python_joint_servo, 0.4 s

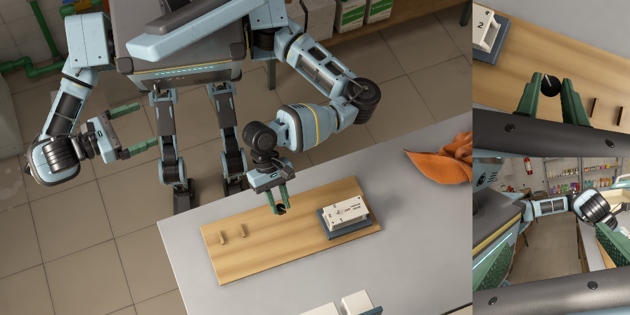R joints 86 31 -17 109 -48 78 -34, 406 -106 335, -33 94 -7, 94 33 6, 110. L joints 112 42 -75 117 -125 101 86, 559 205 101, 53 17 -83, 31 -95 1, 26. Torso joints 368. Camera 1322 68 1659, -51 2 -86, 13 99 -5
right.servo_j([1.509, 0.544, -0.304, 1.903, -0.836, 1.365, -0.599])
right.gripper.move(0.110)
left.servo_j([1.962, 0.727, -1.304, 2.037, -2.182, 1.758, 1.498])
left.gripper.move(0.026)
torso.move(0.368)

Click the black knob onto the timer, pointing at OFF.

right.servo_j([1.515, 0.544, -0.304, 1.902, -0.835, 1.365, -0.596])
left.servo_j([2.073, 0.752, -1.390, 1.948, -2.128, 1.847, 1.695])
left.gripper.move(0.014)
torso.move(0.366)
